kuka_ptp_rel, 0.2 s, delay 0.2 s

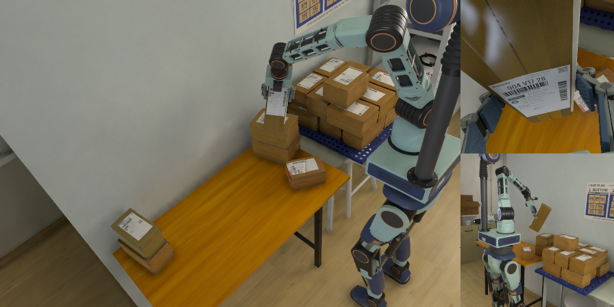R joints -75 24 -56 106 -5 46 83, 520 145 1160, 37 -27 -89, -80 -57 -16, 87. Torso joints 450. Base. Camera -332 1011 2027, 60 -41 -68, -67 -72 -16

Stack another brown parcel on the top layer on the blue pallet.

PTP_REL {A1 6.31, A2 -5.89, A3 -0.28, A4 3.66, A5 3.83, A6 0.28, A7 -6.63}
GRIP(82.0)
